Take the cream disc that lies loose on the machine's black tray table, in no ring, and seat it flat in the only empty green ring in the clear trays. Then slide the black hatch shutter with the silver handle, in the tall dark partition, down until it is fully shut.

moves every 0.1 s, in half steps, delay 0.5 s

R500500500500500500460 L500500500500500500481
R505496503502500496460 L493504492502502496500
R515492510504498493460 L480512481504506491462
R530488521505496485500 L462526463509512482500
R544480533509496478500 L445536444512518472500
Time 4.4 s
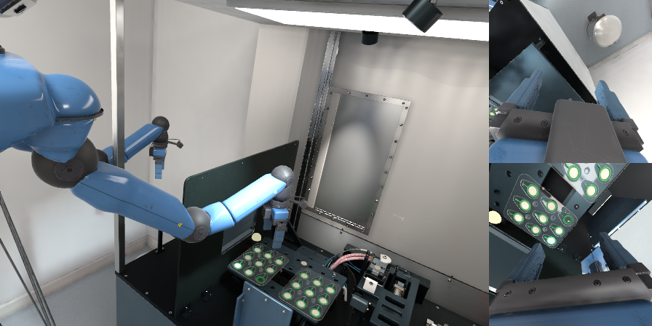C521 R544651475502600503524502403094e480619431 L420649576502600502485498599094e375617514

R557472546511494470460 L432542426512522468473
R573464556514492462466 L425542414512524466500
R583458563516490459500 L422540405512526468488
R588454566514490458500 L422536401509526473500
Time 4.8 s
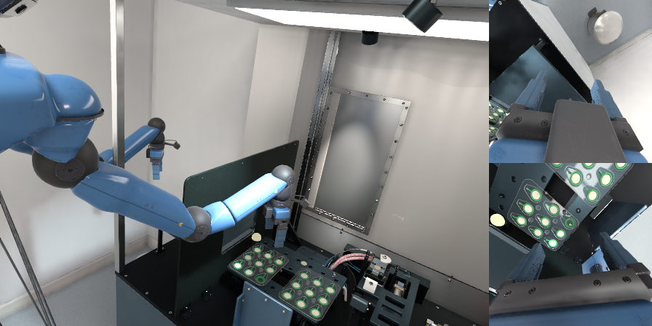C521 R548650477507600505526503403081e480618432 L417652572509599505490495599064e369626509

R591452569515490456500 L424532396506528479500
R590450571515490456500 L427530390504530482500
R581450567513490460500 L434528385504532487500
R572452558511490465500 L445524377502534492500
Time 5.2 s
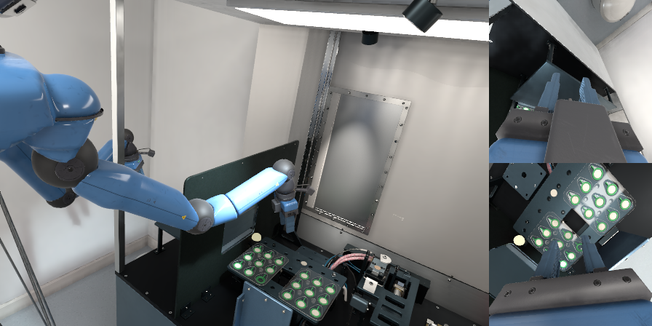C521 R563643489532594515532505405033e482612436 L400661555535593511505486599030e349647487

R557460546509490473500 L464518370503536495500
R538472532507492481500 L490510368504540496500
R522484518504496487500 L522502370506544496500
L552492381508544497500
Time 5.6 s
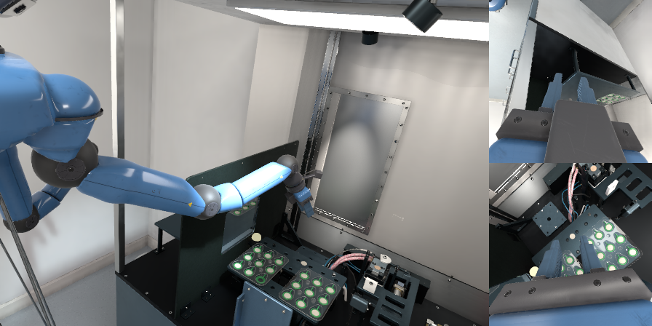C521 R582633504556578527540502408033e485601441 L385667531549587506524479595030e334655461

L577480395511544496500
L594468415516540495500
L605454436521536490500
L613438458522532486500
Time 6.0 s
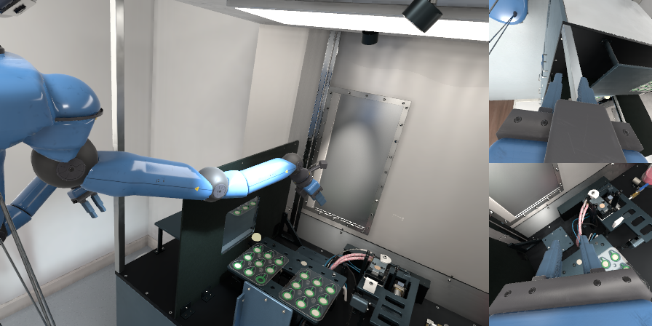C521 R591626511566567533545500411033e488591444 L382670503552585495550474583030e326653438

L616426477523528485500
L614418494526522484500
L610410508526518484500
L606404517528514485500
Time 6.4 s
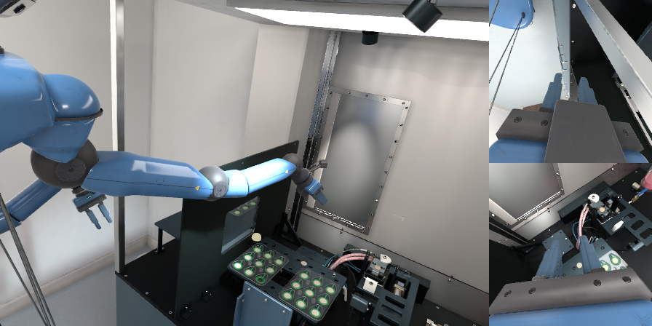C521 R591626511566567534545500411033e488591444 L401663484553584490570463561030e319653443

L599400525528512485500
L594398531528510485500
L590398535529510486500
L587396536529510487500
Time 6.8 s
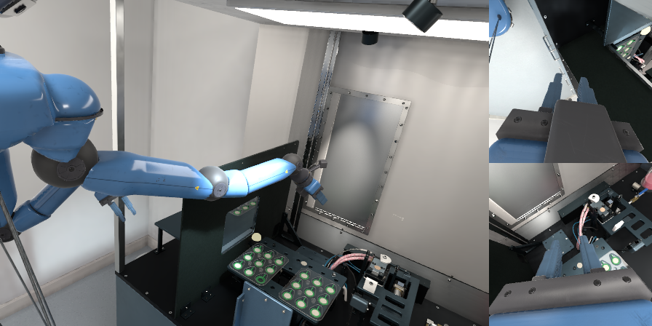C521 R591627512566567534545500411033e488592444 L425645482561579496574445539030e338654458

L583394539528508489500
L580392542529508492500
L575392542529508495500
L572392544529508496500
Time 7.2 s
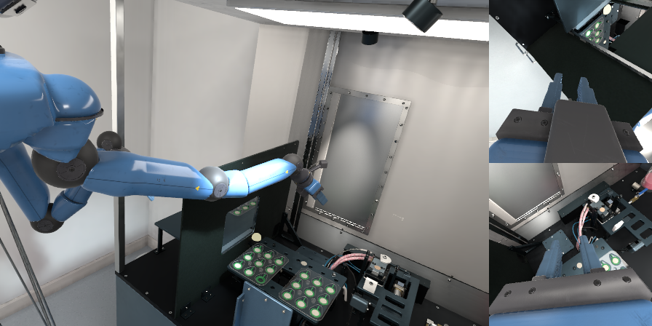C521 R591627512566567534545500411033e488592444 L446623488569572507570431519030e365648468

L568390547528510498500
L565388548528510503500
L561388548527512504500
L558388549524512505500
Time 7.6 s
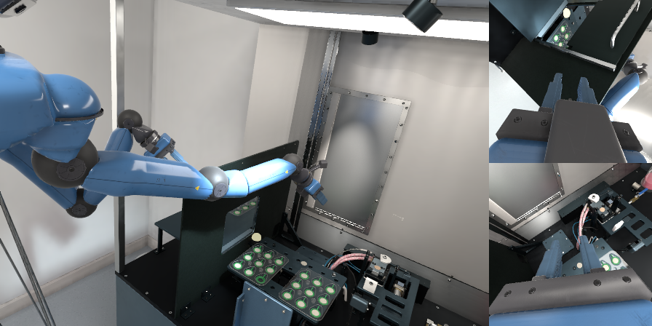C521 R591627512566567534545500411033e488592444 L464600497574566517567425499030e387633475

L556388550521514508500
L553386551520514510500
L550388552520514510500
L549392549518516509500
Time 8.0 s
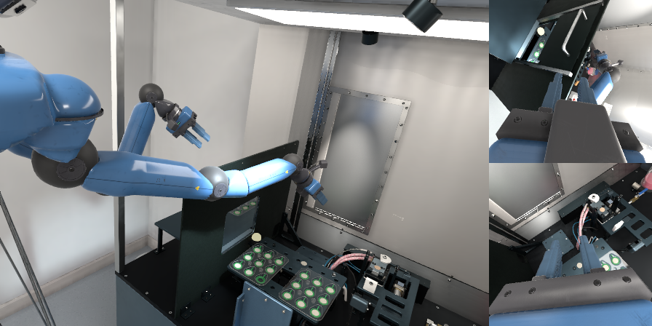C521 R591627512566567534545500411033e488592444 L481573509574562524567430476030e404612482

L540408542516514508500
L525434530511508505500
L515462519505504503500
L507486508504502500500
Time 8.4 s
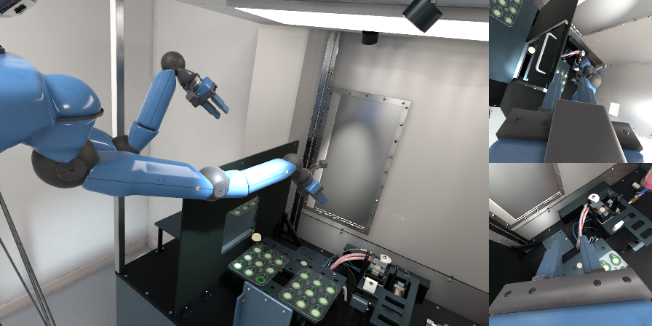C521 R591627512566567534545500411033e488592444 L491551518572564526569438461030e414584489

hold
hold
L500500500
R500500500
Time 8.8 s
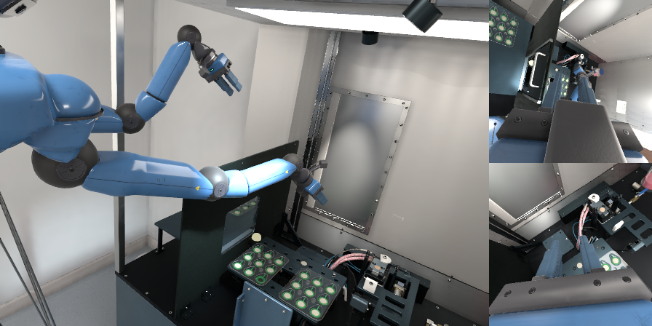C521 R591627512566567534545500411033e488592444 L498536525571566526568445451030e415563492

R500506500e500506500 L498506499e499506502
R498514499e500516500 L498516499e499516502
R498524499e500526500 L500526500e499524502
R500532500e500532500 L500532500e499532502
R500542500e500538500 L500540500e499540502
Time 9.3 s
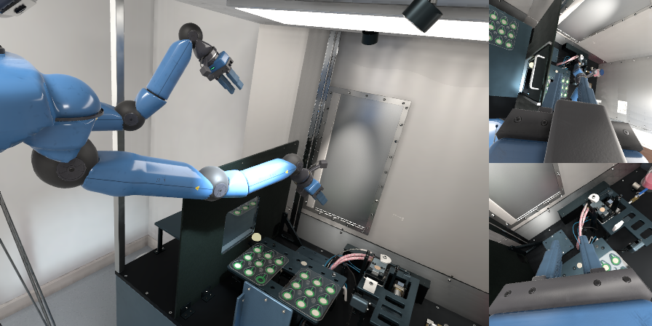C521 R591627512566567534545500411033e488591444 L498536526571565526568446451030e415563492

R500546500e500538500 L500546500e500546500
R500542500e500536500 L500542500e500542500
R500536500e500536500 L498536499e500536500
R498534499e500538500 L498536499e499536502
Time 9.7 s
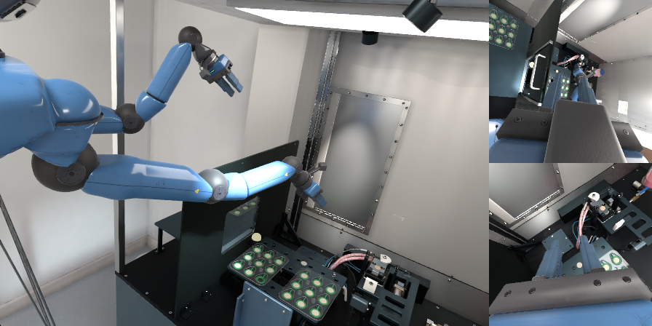C521 R591632511566567534545500411033e488596444 L498541525571565526568446451030e415569492

R498534499e500538500 L498534499e500536500
R498536499e500538500 L498536499e500536500
R500536500e500536500 L499536497e500536500
R500536500e500536500 L501536498e500536500
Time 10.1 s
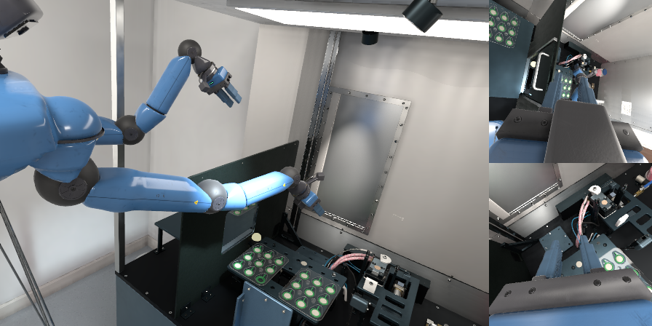C521 R591641512566567534545500411033e488605444 L498550526571565526568446451030e415578492

R500534500e500538500 L500536500e499536502
R500538500e500540500 L498538499e499538502
R498542499e500542500 L498542499e499542502
R498536499e500538500 L498536499e499536502
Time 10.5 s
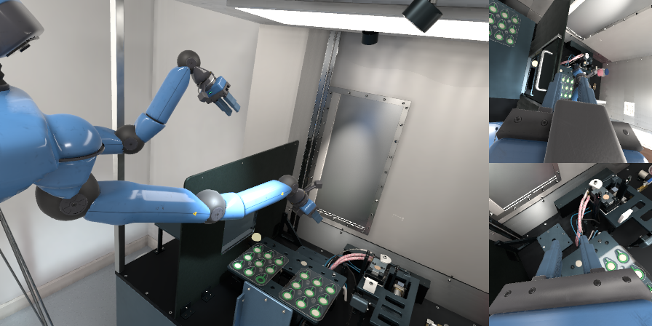C521 R591649512566567534545500411033e488613444 L498558526571565526568446451030e415587492

R500534500e500536500 L500534500e499534502
R500538500e500540500 L500540500e499538502
R498542499e500542500 L498544499e499542502
R500536500e500538500 L498536499e499536502
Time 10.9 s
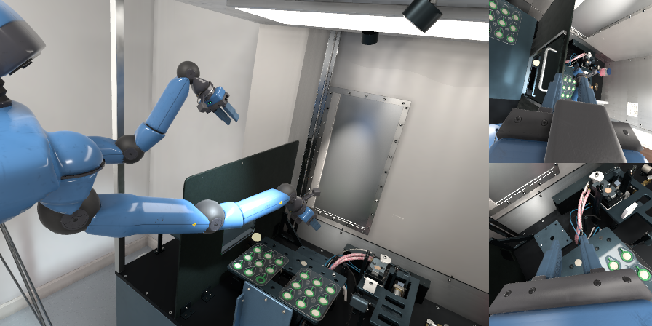C521 R591659512566567534545500411033e488622444 L498568525571565526568446451030e415595492

R500536500e500538500 L500536500e499536502
R498540499e500540500 L500540500e499538502
R498538499e500538500 L498538499e500538500
R500536500e500536500 L498536499e500536500
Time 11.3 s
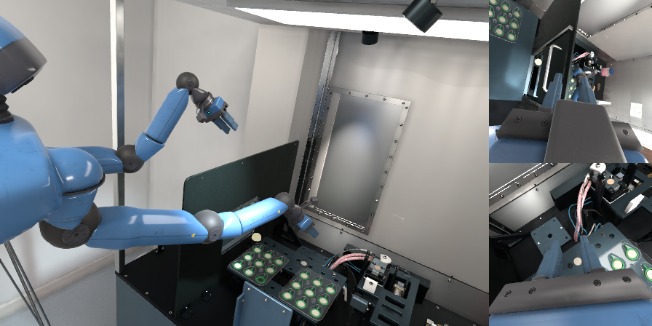C521 R591666512566567534545500411033e488630444 L498575525571565526568446451030e415604492

R500536500e500538500 L498536499e500536500
R500538500e500540500 L500538500e500538500
R500540500e500542500 L500540500e500540500
R498542499e500544500 L499542497e500542500
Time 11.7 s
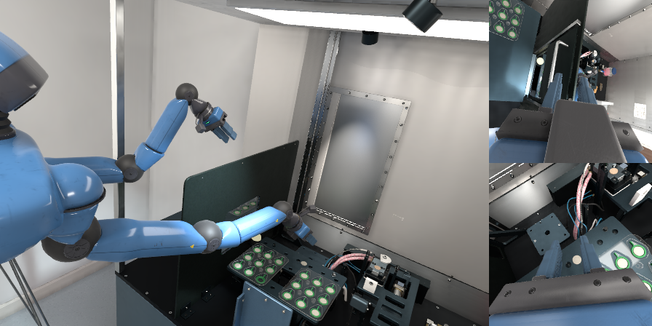C521 R591676512566567534545500411033e488639444 L498585526571565526568446451030e415612492

R498538499e500540500 L499538497e500538500
R500534500e500536500 L498534499e499534502
R500528500e502538501 L498530499e499530502
R499522497e500534500 L500522500e499522502
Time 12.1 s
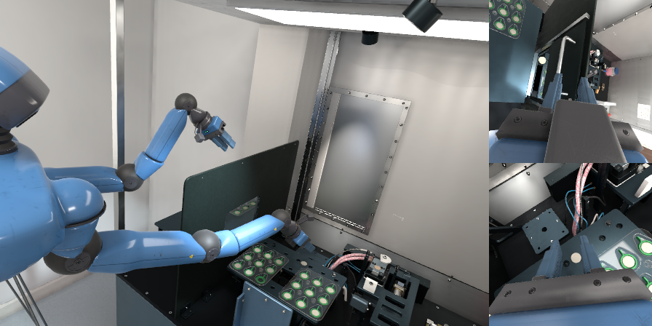C521 R591683512566567534545500411033e488647444 L498592526571565526568446451030e415621492

R498512499e500520500 L500512500e499512502
R500504500e500506500
hold
hold
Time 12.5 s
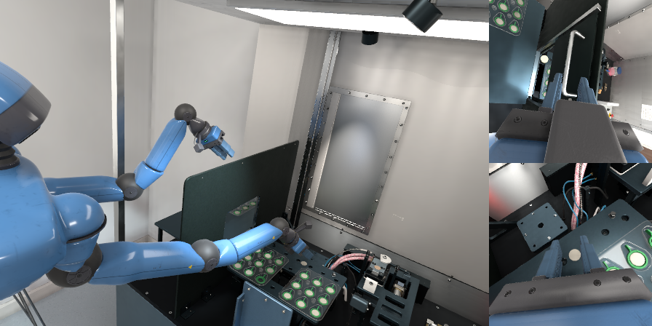C521 R591692512566567534545500411033e488656444 L498602525571565526568446451030e415629492

hold
hold
R500508500
R501514498
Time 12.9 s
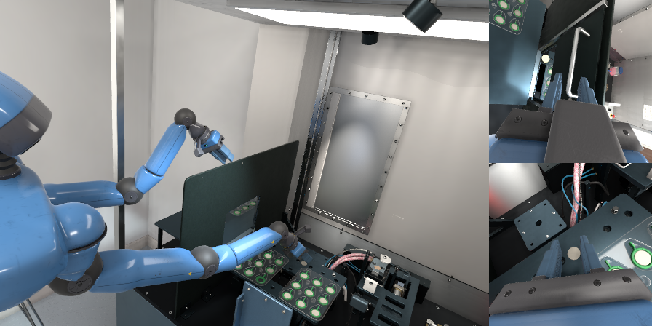C521 R591694512566567534545500411033e488659444 L498603525571565526568446451030e415631492

R501518498
R501520498
R500516500
R500510500
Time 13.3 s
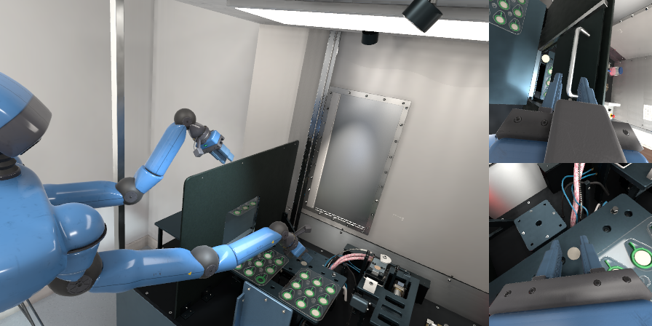C521 R591695512566567534545500411033e488659444 L498603525571565526568446451030e415631492

hold
hold
R498500499
R498500499500500500497
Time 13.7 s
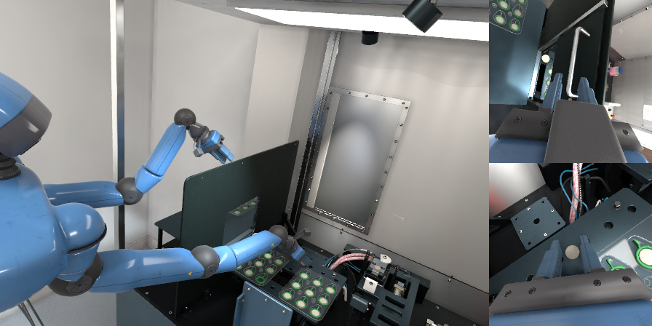C521 R591699512566567534545500411033e488658444 L498603525571565526568446451030e415631492

R500500500500500500496
hold
hold
R500500500500500500497
hold
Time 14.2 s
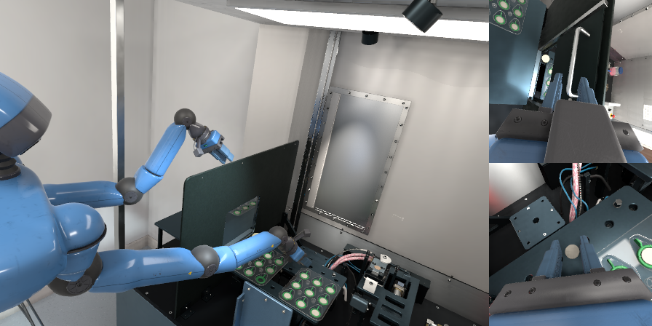C521 R591699512566567534545500411033e488659444 L498603525571565526568446451030e415631492

R500500500500500500497
hold
hold
hold
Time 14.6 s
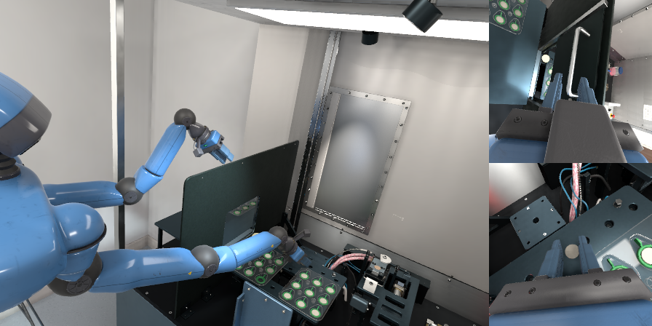C521 R591699512566567534545500411026e488658444 L498603525571565526568446451030e415631492

R498494499
R496486496
R490474493
R480466486500502500500
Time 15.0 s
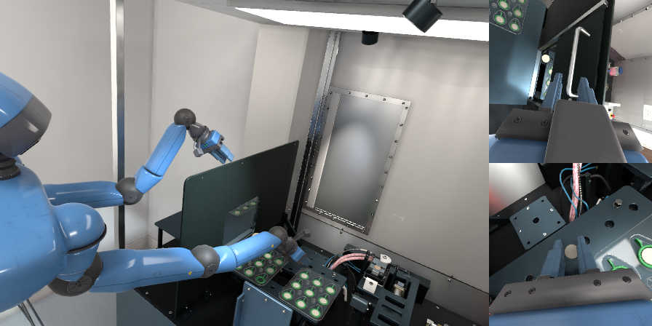C521 R591699512566567534545500411024e489658444 L498603525571565526568446451030e415631492

R465464476500504500500
R450466466500506500500
R435474456500506500500
R423482448500508500500
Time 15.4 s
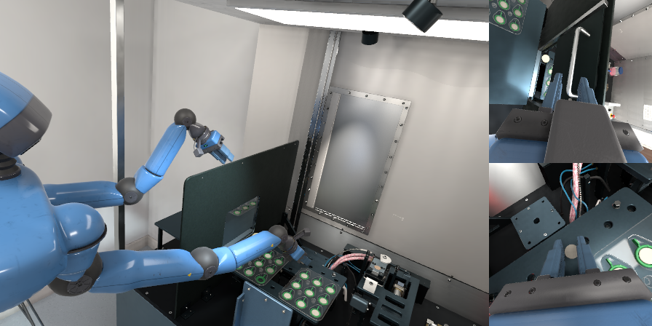C521 R590696511566567534545500411024e488662443 L498603526571565526568446451030e415631492

R418492444500508500500
R418498444500508500500
R421504443499508502500
R422506446499508502500
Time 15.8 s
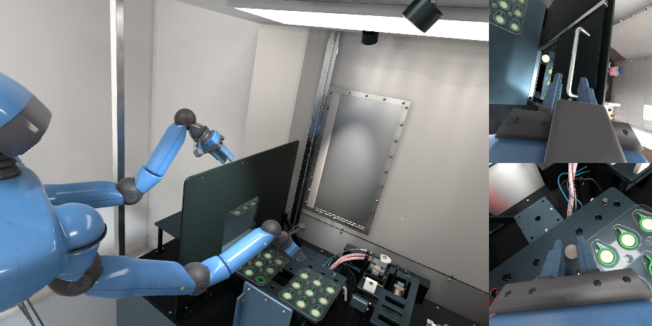C521 R580689504568567531542500409024e481678439 L498603526571565526568446451030e415631492

R428512451499506502500
R436518457499504502500
R448520465500504500500
R461520472
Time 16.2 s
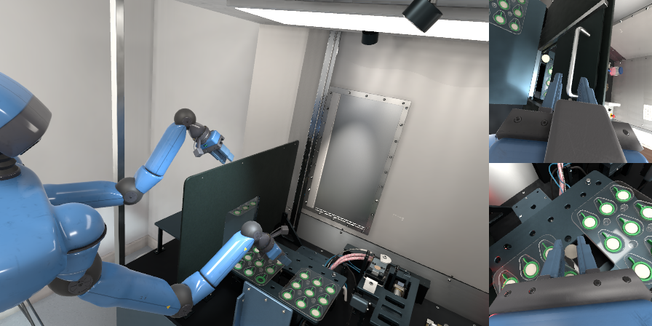C521 R562688491569567528537500407024e470694433 L498603525571565526568446451030e415631492

R474516480
R483512489
R491506496
R496502498
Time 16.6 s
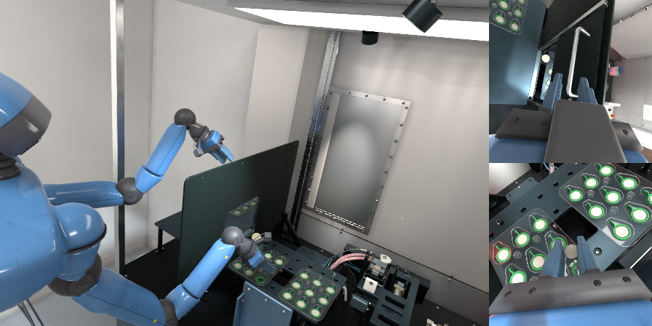C521 R548691482570567525534501406024e461704427 L498603525571565526568446451030e415631492

hold
hold
R500504500
R500508500
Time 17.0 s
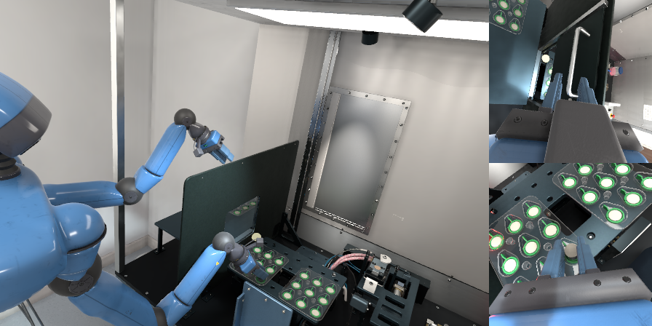C521 R544694479570567525533500406024e457707425 L498603525571565526568446451030e415631492

R500508500
R502508501
hold
hold
R498500499
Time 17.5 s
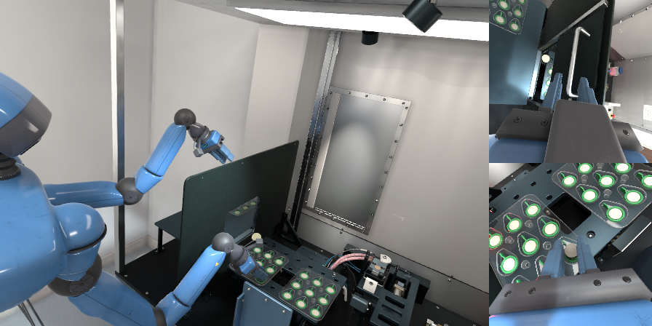C521 R544695479570567525533500406024e457707424 L498603525571565526568446451030e415631492

hold
hold
hold
hold
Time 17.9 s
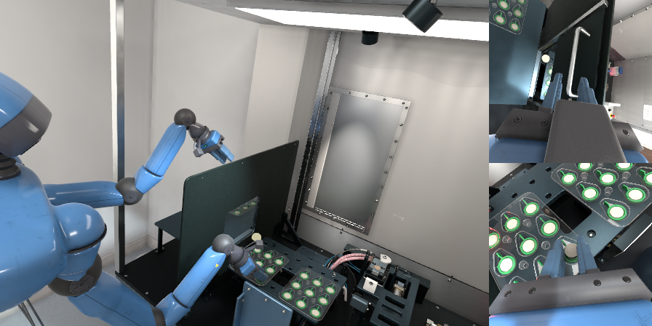C521 R544696479570567525533500406024e456708424 L498603525571565526568446451030e415631492

R498498499
R496498498
hold
R498500499
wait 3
R500498500500500500507
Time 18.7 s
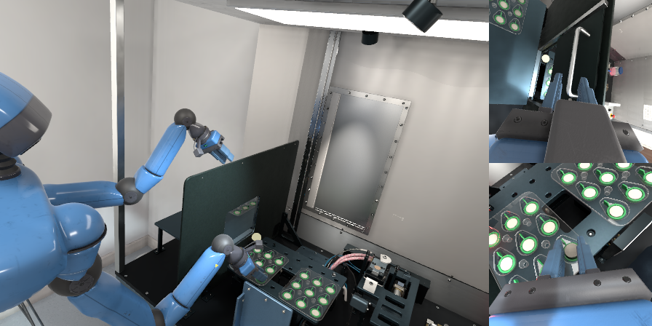C521 R543696479570567525533500406024e456708424 L498603525571565526568446451030e415631492

hold
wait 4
R498496499 L502502501
R498492499 L505506503
R497482496500500500506 L512512504
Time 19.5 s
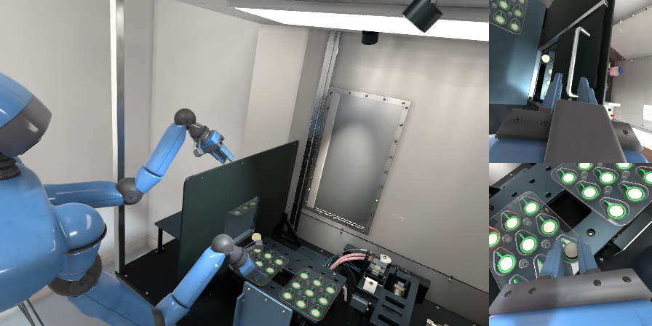C521 R543696479570567525533500406031e456708424 L498603525571565526568446451030e415631492

R492466489 L520518505
R487454482500500500509 L525522508
R483446476 L525524508
R483452476 L521520506
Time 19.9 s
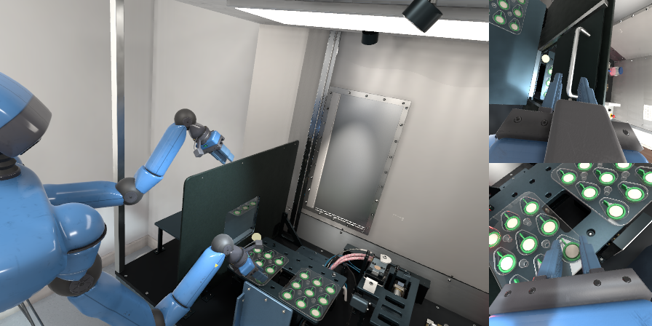C521 R543695479570567525533500406031e456708424 L499604526571565526568446451030e415631492

R487466482 L515512505
R494480490 L507506504
R497490496 L502502501
hold
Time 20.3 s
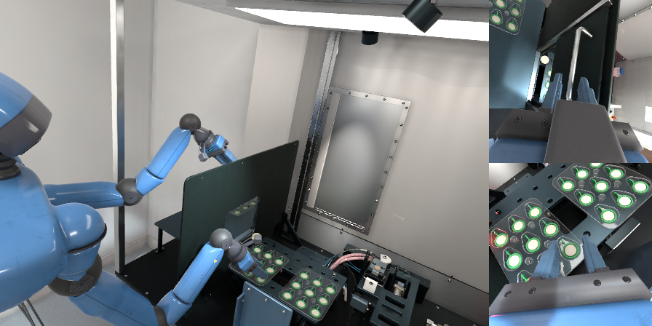C521 R540685475570567525533500406040e458706425 L505609528571565526568446451030e415632491

R500500500
hold
L500498500500500500477
hold
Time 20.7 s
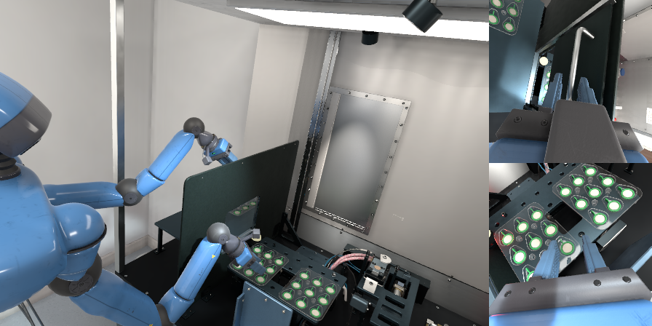C521 R539681473570567525533500406040e460705426 L506611528571565526568446451030e415632491

hold
hold
hold
L497500501
L497508501
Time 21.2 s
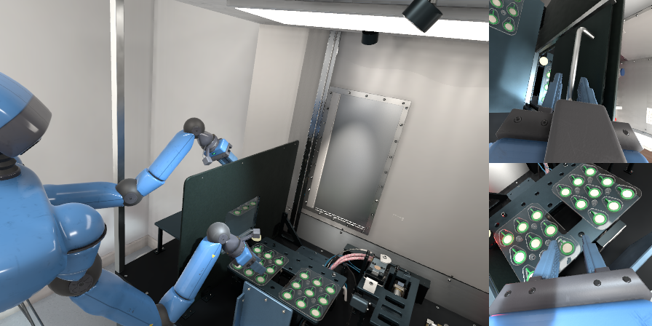C521 R539681473570567525533500406040e460705426 L506611528571565526568446451029e415632491

L497520501497500501496
L497542501
L497566501
L497582501
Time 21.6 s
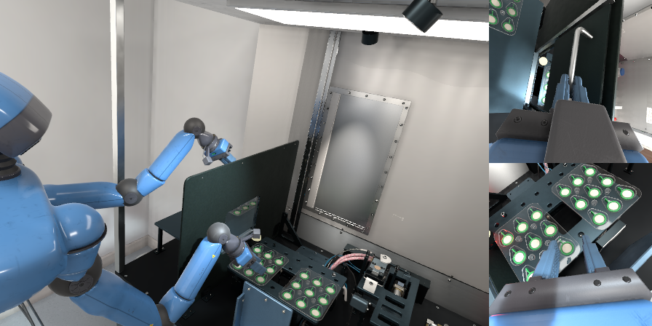C521 R539681473570567525533500406040e460705426 L507611528571565526568446450010e415632491

L497590501
L497594501
L497594501
L497590501
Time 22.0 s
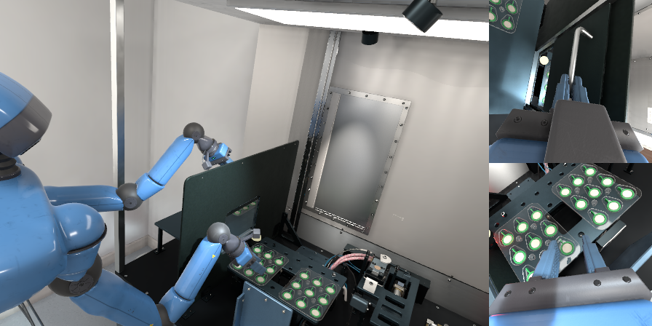C521 R539681473570567525533500406040e460705426 L507619528572564526567445450010e415640491

L497582501
L496566503
L496546503
L496528503
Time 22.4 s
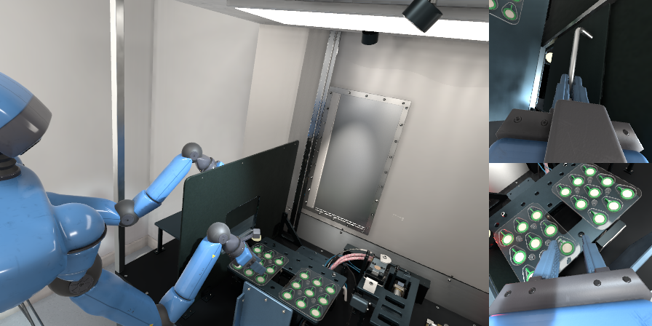C521 R539681473570567525533500406040e460705426 L507638528572564526567445450010e412656490

L497518501499500502500
L497516501
L497512501
L496510503
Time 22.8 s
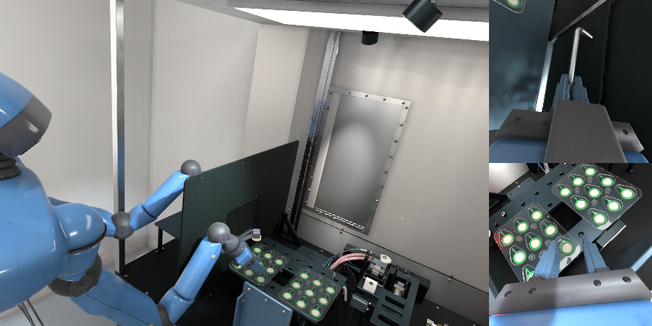C521 R539681473570567525533500406040e460705426 L507653528572565526567445450010e409666489

L496510503
hold
hold
L497510501499500502520
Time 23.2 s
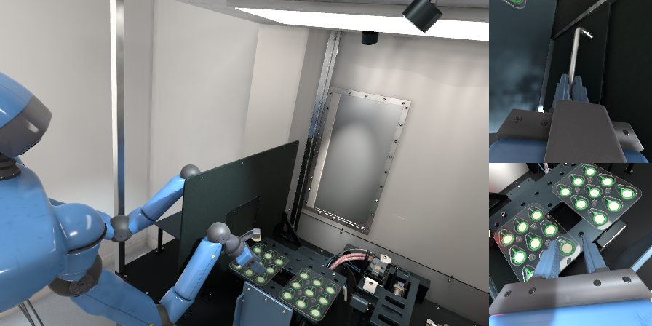C521 R539681473570567525533500406040e460705426 L507655528572564526567445450010e408668488

L497508501
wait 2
L497504501
L498494499
L493490496
L484484492
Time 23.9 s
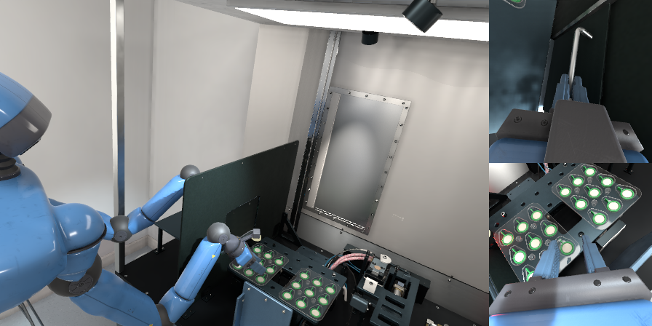C521 R539681473570567525533500406040e460705426 L507655528572564526567445450010e408669488

L471474490
L462462486
L457458483
L457460483
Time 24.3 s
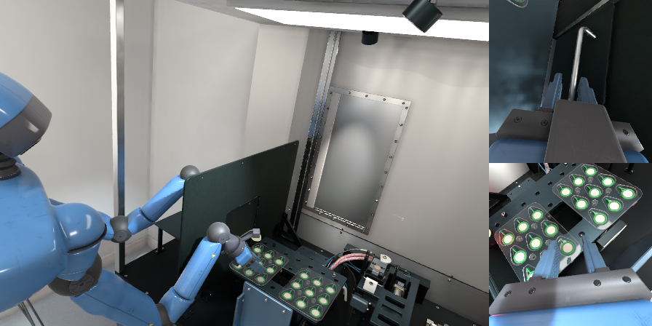C521 R539681473570567525533500406040e460705426 L506656528572565526567445450030e408669488

L468468488
L479478492
L490490497
hold
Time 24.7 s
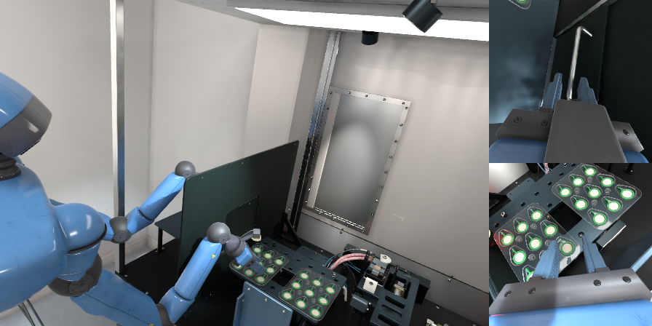C521 R539681473570567525533500406040e460705426 L499650526572565526567445450030e407670488

hold
hold
hold
hold
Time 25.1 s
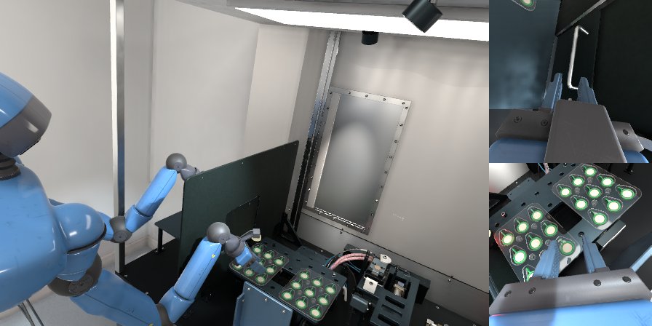C521 R539681473570567525533500406040e460705426 L493644523572565526567445450030e407669489

hold
hold
hold
hold
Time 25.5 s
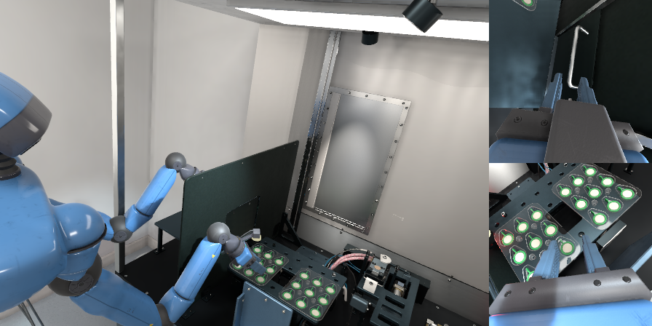C521 R539681473570567525533500406040e460705426 L493644523572565526567445450030e407669489

hold
hold
hold
hold
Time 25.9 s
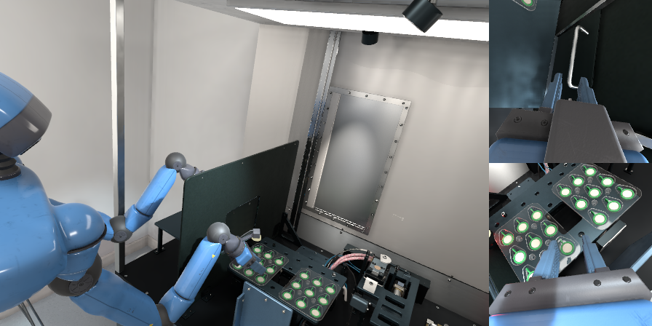C521 R539681473570567525533500406040e460705426 L493644523572565526567445450030e407669489

hold
hold
hold
hold
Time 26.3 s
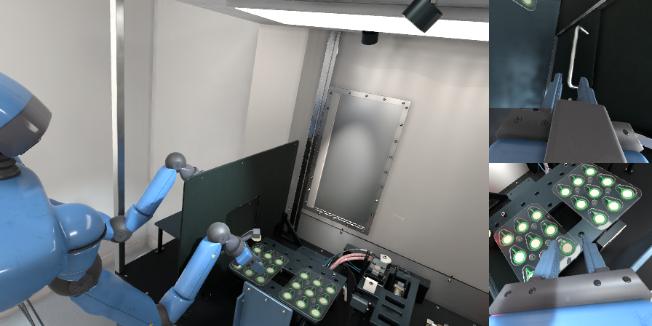C521 R539681473570567525533500406040e460705426 L493644523572565526567445450030e407669489

done
